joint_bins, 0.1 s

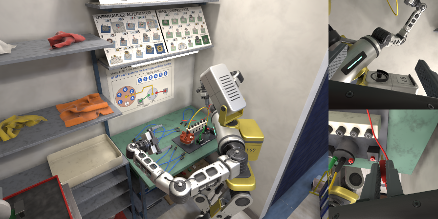R joints 49 134 -83 95 -55 88 -11, 55 -571 188, -17 36 -92, -57 -80 -20, 10. L joints 82 33 -76 77 -16 92 -130, 388 37 344, -69 -71 -13, 41 -53 74, 110. Torso joints 409. Base. Camera 342 911 1043, 4 -86 -52, -100 -5 -1

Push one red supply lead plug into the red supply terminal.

123 133 123 146 127 119 148 0 128 128 128 128 128 128 128 255 128 128 128 128
